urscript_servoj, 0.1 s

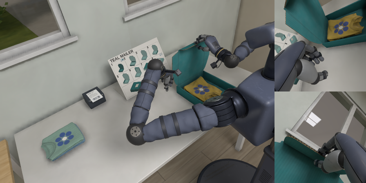R joints 100 31 -102 134 -15 -95 100, 526 -22 335, 92 17 -34, 33 6 94, 10, tips 14 34 125, 19 58 127, 4 59 125, -13 58 123, -28 58 110. L joints 57 71 -32 125 98 -80 -2, 418 244 212, 0 0 -100, -61 79 0, 26, tips 15 -26 125, 21 -68 125, 4 -68 125, -13 -67 122, -27 -69 109. Torso joints 614. Base. Camera -322 664 902, 74 -24 -63, -41 -90 -14
servoj([1.7397, 0.5453, -1.7757, 2.3436, -0.2672, -1.6516, 1.7419]) # right
rq_move(229) # right
set_thumb([0.014, 0.034, 0.125]) # right
set_index([0.019, 0.058, 0.127]) # right
set_middle([0.004, 0.059, 0.125]) # right
set_ring([-0.013, 0.058, 0.123]) # right
set_little([-0.028, 0.058, 0.110]) # right
servoj([0.9900, 1.2469, -0.5610, 2.1895, 1.7078, -1.3962, -0.0306]) # left
rq_move(185) # left
set_thumb([0.015, -0.026, 0.125]) # left
set_index([0.021, -0.068, 0.125]) # left
set_middle([0.004, -0.068, 0.125]) # left
set_ring([-0.013, -0.067, 0.122]) # left
set_little([-0.027, -0.069, 0.109]) # left
set_torso([0.614])
set_base([0.000, 0.000, 0.0000])

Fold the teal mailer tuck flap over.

servoj([1.7286, 0.5422, -1.7651, 2.3500, -0.2231, -1.6616, 1.7334]) # right
rq_move(135) # right
set_thumb([0.015, 0.018, 0.124]) # right
set_index([0.021, 0.081, 0.123]) # right
set_middle([0.004, 0.081, 0.124]) # right
set_ring([-0.012, 0.075, 0.121]) # right
set_little([-0.027, 0.080, 0.108]) # right
servoj([0.9913, 1.2448, -0.5618, 2.1872, 1.7072, -1.3982, -0.0308]) # left
rq_move(186) # left
